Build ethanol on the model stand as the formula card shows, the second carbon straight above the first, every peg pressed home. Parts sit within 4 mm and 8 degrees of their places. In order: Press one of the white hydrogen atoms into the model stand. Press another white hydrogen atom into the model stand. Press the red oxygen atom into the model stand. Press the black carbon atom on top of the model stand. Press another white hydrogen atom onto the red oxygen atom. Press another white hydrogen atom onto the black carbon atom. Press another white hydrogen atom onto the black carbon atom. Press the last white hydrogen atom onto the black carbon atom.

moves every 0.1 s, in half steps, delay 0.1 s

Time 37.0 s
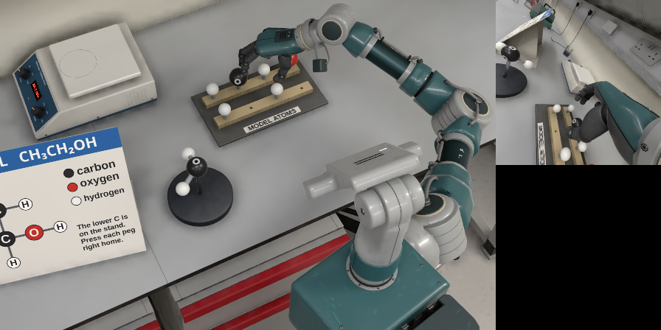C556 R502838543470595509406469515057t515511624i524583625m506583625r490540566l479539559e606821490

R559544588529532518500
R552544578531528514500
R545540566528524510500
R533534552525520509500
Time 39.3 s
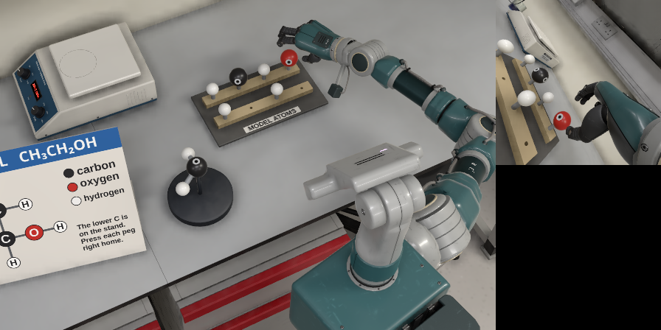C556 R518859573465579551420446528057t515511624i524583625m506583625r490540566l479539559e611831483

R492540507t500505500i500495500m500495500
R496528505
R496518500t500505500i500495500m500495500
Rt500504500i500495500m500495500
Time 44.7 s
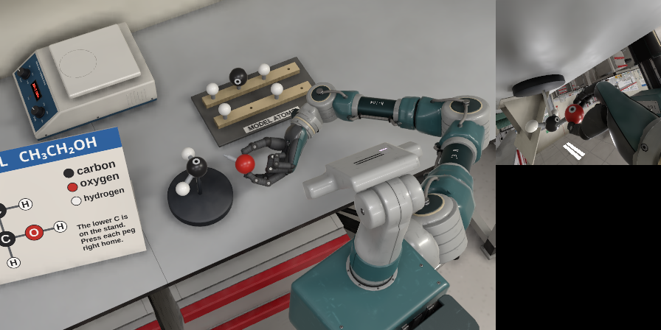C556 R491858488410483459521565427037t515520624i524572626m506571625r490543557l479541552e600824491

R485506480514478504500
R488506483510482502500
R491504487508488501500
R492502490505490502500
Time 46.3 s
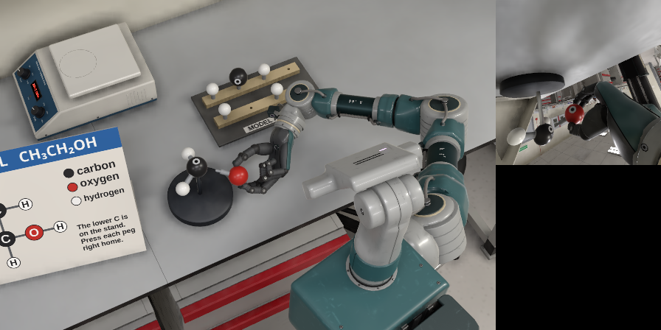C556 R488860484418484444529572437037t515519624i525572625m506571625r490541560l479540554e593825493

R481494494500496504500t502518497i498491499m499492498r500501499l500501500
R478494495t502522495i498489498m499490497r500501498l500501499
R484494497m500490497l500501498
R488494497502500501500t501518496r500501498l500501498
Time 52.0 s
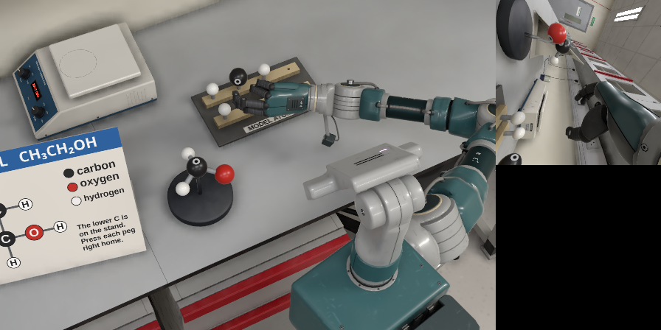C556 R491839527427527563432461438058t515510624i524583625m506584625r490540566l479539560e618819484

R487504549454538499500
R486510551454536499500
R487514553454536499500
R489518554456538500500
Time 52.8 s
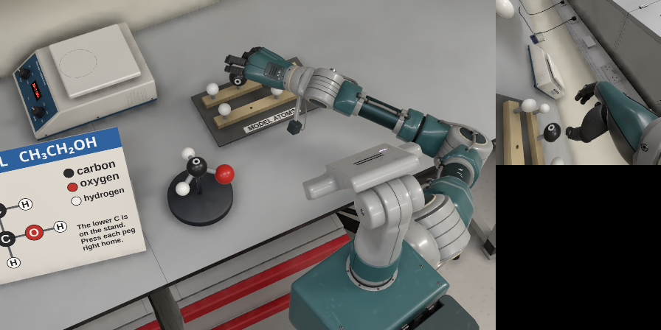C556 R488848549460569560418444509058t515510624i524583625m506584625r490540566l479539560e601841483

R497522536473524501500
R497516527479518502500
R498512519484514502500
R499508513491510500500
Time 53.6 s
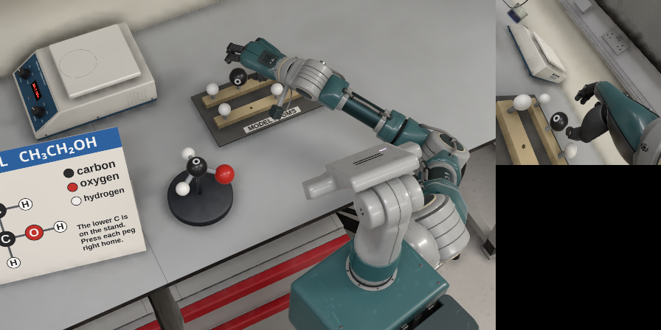C556 R487853556468579553422446532058t515510624i524583625m506584625r490540566l479539560e593845483

R499502497
R494522504
R491542511
R490552513
R492544512t500503500i500497500m500497500
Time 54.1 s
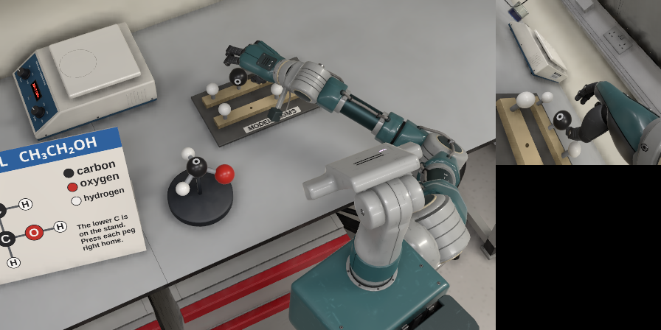C556 R486859557468579553422447532058t515510624i524583625m506584625r490540566l479539560e591847483

R493534506t500505500i500495500m500495500
R497524503t500505500i500495500
R498512499t500505500i500495500m500495500
R499504497t500504500i500495500m500495500
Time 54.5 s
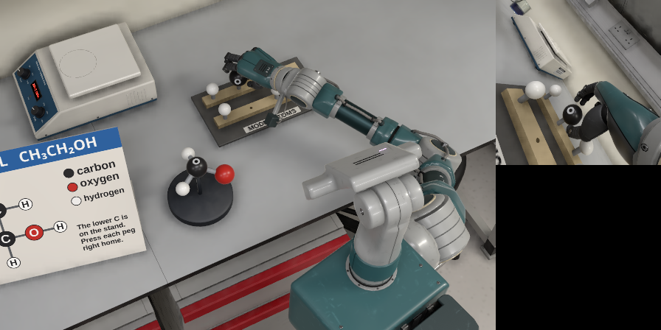C556 R485866559468579553422446532049t515515624i524578625m506579625r490540566l479539560e589848482

Rt500504500i500495500m500495500
Rt500504500i500495500m500495500
Rt500504500i499500500m500495500
Rt500499500m500499500
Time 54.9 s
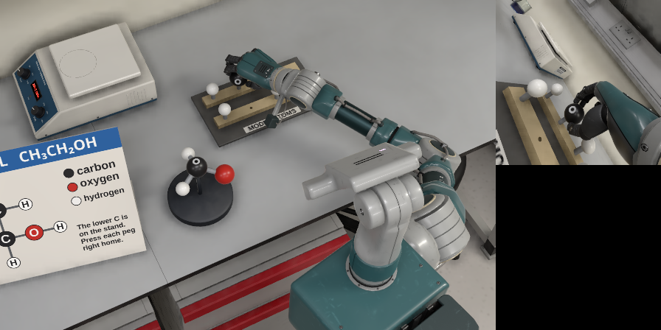C556 R485866559468578553422446532040t515518625i524574625m506573625r490540566l479539560e589848482

Rt500504499i499498499
Rt500509499i500495500m500497499r500500497l500501498
Rt501512498i500494499m500495498l501500497
R499496497r500500497l501501497
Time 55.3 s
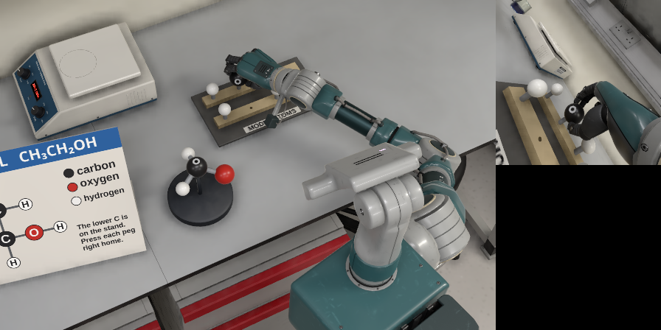C556 R485866559468579553422446532038t515520624i524574625m506573625r490540564l479539558e589848482

R499490497t501511498i499492499m500493498r500500497l501501498
R499480497i499493499m500494499r500500497l501500498
R500468496r500500497l500500498
R502456496t501510498i499495499m500496499r500500497l500500498
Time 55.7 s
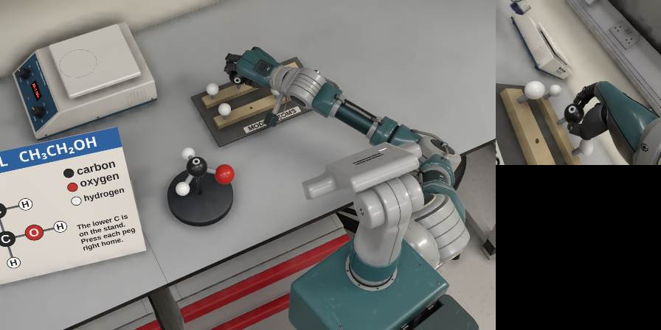C556 R485863559468579553422446532038t515520624i524573625m506572625r490540560l479540555e589847482

R500446496t500508499l500500498
R499446497r500501498l500501498
R498462495
Rm500497499l500501499
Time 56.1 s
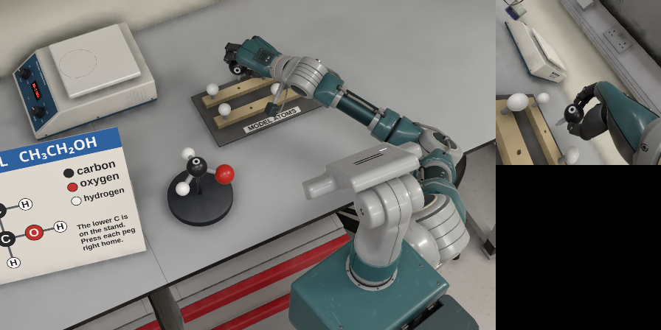C556 R485854559468579553422446532038t515519624i523573625m506572625r490541558l479541552e590844485

Ri500496499r499501499l500501499
R501498498
hold
R499484488503494499500t501508499r500501500
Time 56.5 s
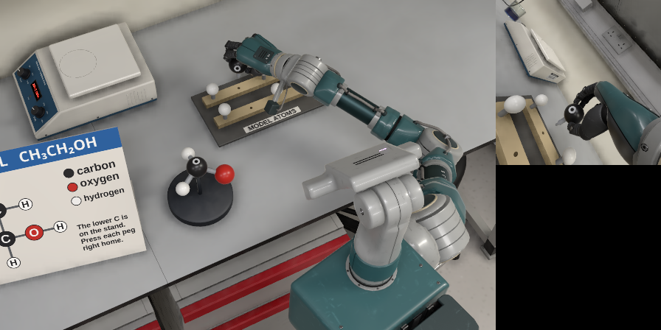C556 R485853559468579553422446532038t515519624i524573625m506572625r490542557l478542552e590844485

R494460473503484497500t501507499
R492436455507472494500i499497500l500499501
R489422438508464493500r500500501
R483420420509456491500i500496500
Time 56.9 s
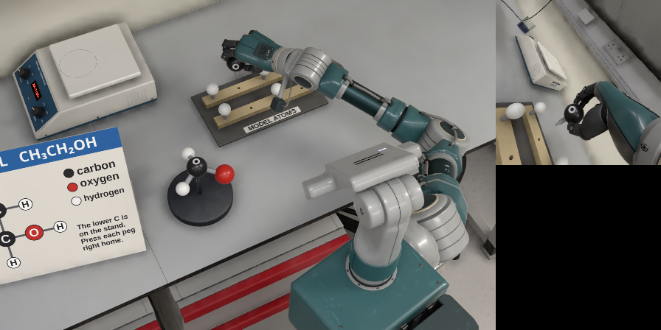C556 R484843552462578550416448517038t516519624i523573625m506572625r490542557l478541552e595835488

R478420402508452488500t500508498l501500500
R473428389506448487500
R470436381503444488500t500508499r500500499
R468448376501442487500
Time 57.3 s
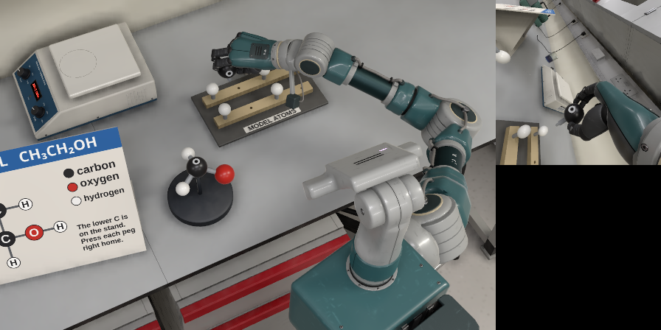C556 R479829532453579539412455485038t515519624i524573626m506572625r490542558l479541552e596826492

R465460373499442488500
R464472374496442489500
R464480376493440490500
R467488384490438493500
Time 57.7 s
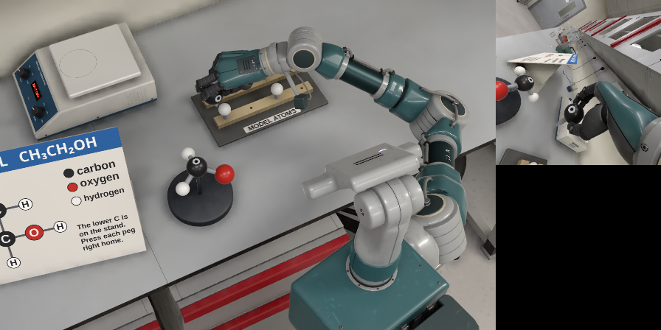C556 R472823507448583518421461452038t515519624i524573626m506572625r490542557l479541552e588824495

R470496396487438494500
R476504417486442498500
R480508436484448502500
R487512457485456504500
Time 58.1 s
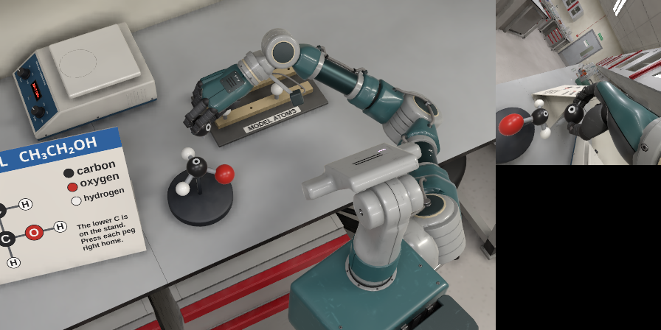C556 R467823489448585490445457429038t515519624i524573626m506572625r490542557l479541552e574828495

R490512474487466505500
R494510484489474506500t501507499i499496499
R498508490491480505500t501505499m500498499r500500501l500500501
R498506495494484504500i499497499r500500502
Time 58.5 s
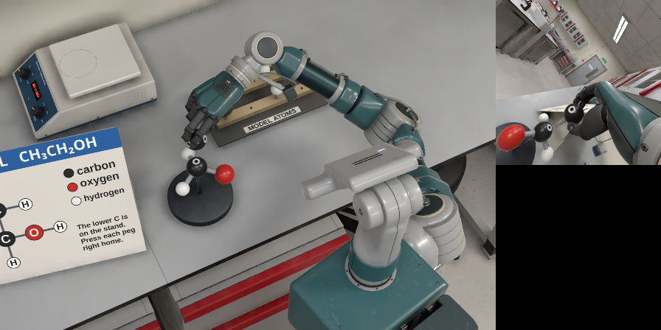C556 R465825485448581472461449423038t516519624i524573625m506572625r490542557l479541552e567831493

R499504497494488504500m500498500
R499502497l501500501
hold
R499500497500498500500
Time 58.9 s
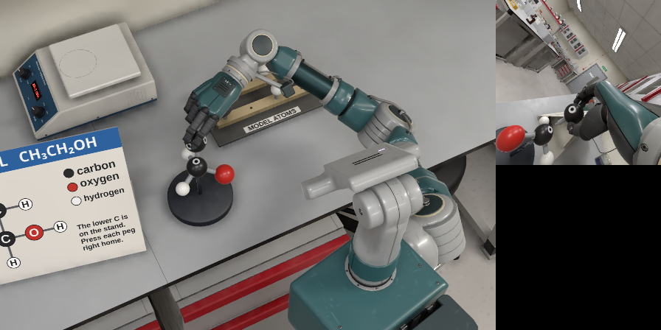C556 R465826484448579467467446423039t516519624i524573625m506572625r490542559l479541554e565832493

hold
hold
R497510497503502503500t500508499i500496499m500497499r500499501
R495518498504502506500t500514498i499493499m500494498
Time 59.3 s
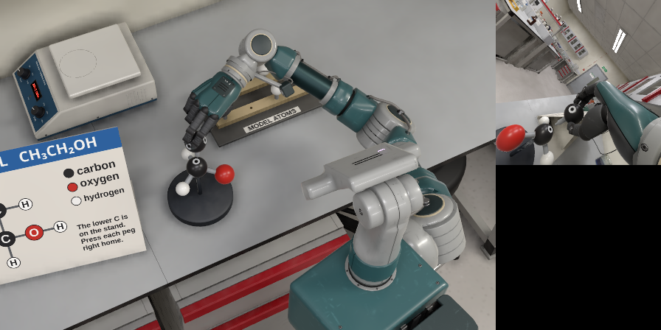C556 R465827485448579467468446422039t516519624i524573625m506572625r490542559l479541554e564832492

R496522498t501521496i499489498m500491497r500500499l500500499
R499516497r500501498
R499514497t501519496r500501497l500501498
R500512496t501521495i499488498m500490497
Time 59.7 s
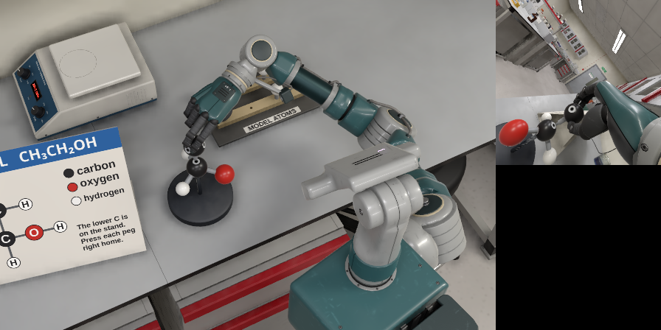C556 R464831485446578468468446422037t516520624i524573625m506572625r490542558l479541552e565835491

R499514497t501523494r499501498
R500514496i498487497m500489496l500500499
R499510497
R499508497e504498502
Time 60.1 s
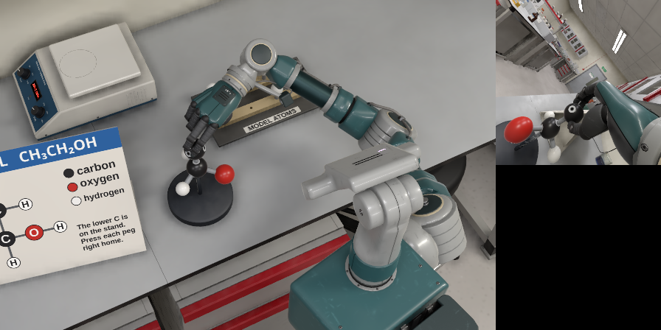C556 R464833485446578468468446422036t516521624i524572625m507571625r489543556l478542551e565836491

R499516497m499489497
R501526498t501524494i498486497
R499528497500500500500t502527492i498484496m499486495
Rt503528491i498481495m500483494
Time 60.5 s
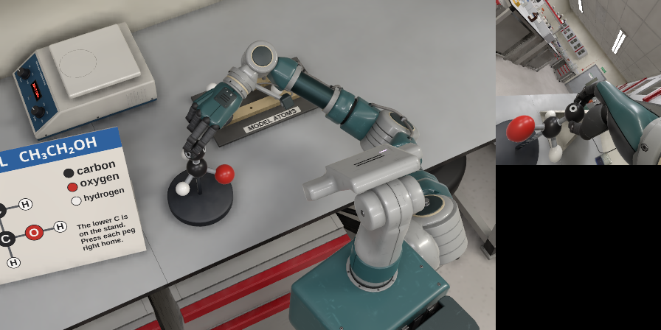C556 R465834485445577468469445422036t514523624i523575626m505574625r489543556l478542551e566836491

Rt504530490
R497520497
R497512497
R497502497
R495494496
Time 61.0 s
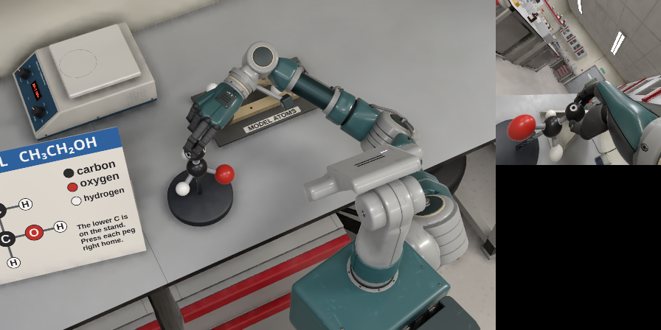C556 R465834485445577467469445422036t515524624i523575625m506574625r489543556l478542551e566836491

R498488495
R498488495
Rt502531489i498482496m500484495
hold
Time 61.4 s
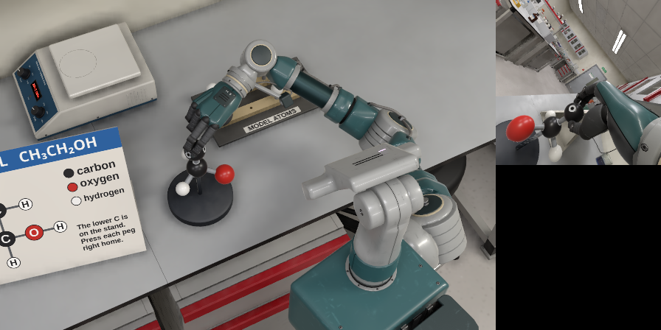C556 R464834485446578468469446422036t516522624i524573625m506572625r489543556l478542551e566836491

hold
Rt501517496i499492499m499493498
Rt500501500i500501500m499500500
Rt500499500m500501500
Ri500502500m500502500
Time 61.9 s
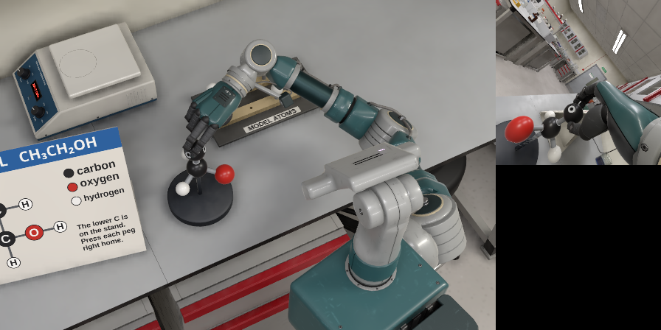C556 R464833485446578468469446422039t516519624i524573625m506572625r489543556l478542551e566835491

Rt500499500i500503500m500503500
Rt500499500i500504500m500504500
Rt500495500i500504500m500505500r500498503l500499503
Rt499496500i500502500r501497504
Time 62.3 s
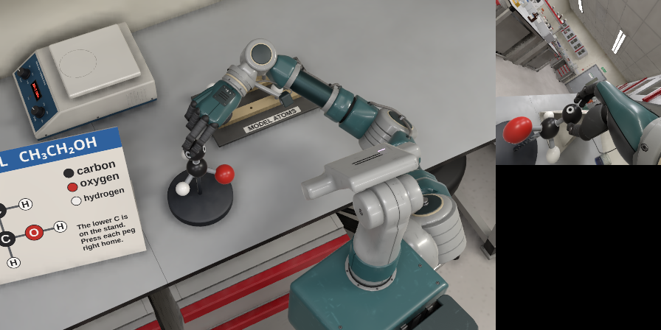C556 R464833485446578468469446422045t516516624i524577626m506576625r490542557l478541552e566835491

Rt499498500r500498506l501498506
Rl500500503
R504490500t500496500i500505500m500505500r500500502l500500503
R510472502i500506500m500506500r500500502
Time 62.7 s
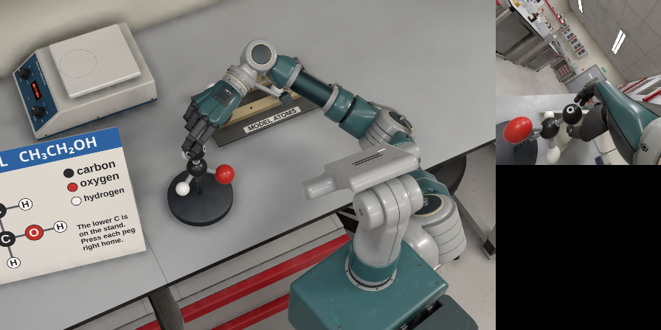C556 R465832485446578468469446422051t515513624i524579626m506579625r490540563l478540557e566835491

R515460507501506498500t500496500
R515462505502516495500r500500502l501500501
R516470514501530492500r500500502
R516480527502542490500e560482507
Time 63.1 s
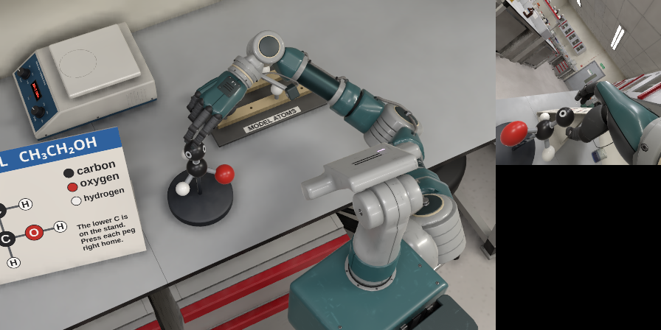C556 R467825487445580474459448425059t515510624i524584626m506584625r490540565l479540558e570832493

R517492549499552493500l500499501e568484504
R517504569496558494500
R518518587492562499500t500505500i500495500m500495500l500499501
R518528602490562502500
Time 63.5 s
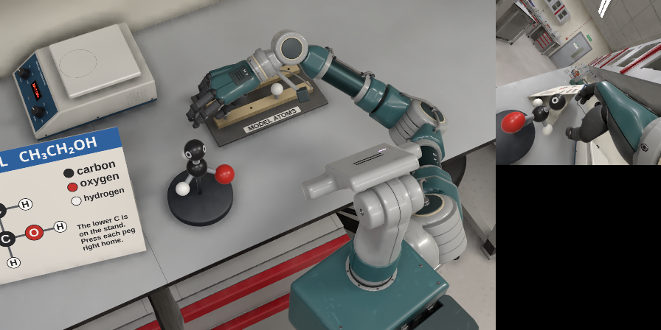C556 R471826502443582494432448448057t515510625i524583626m506583625r490540566l478539559e584830493

R517540609488560503500t500505500i500495500m500495500
R514548614487558505500t500504500i500495500m500495500
R512558611486556507500t500504500
R508564609485556509500t500504499m500498499e516516490
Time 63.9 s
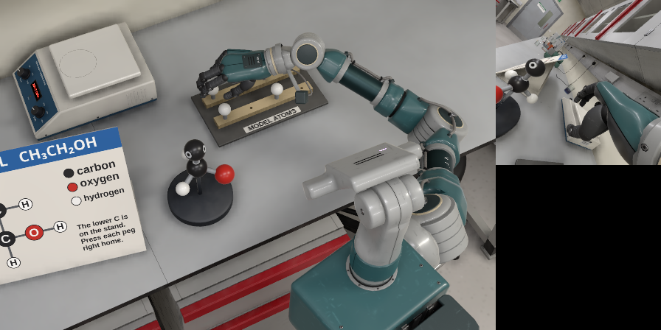C556 R474835525441580510420443484045t515516625i524576626m506576625r490540566l478539559e592833490

R504568598483552508500t501514498i499493499m500493498r500501498l501501498
R502564584485546509500t500501500i500500499m500499500r500500501l501500500
R499560565486538507500t500497501i500502500m500501501r500500501
R497552551489530506500
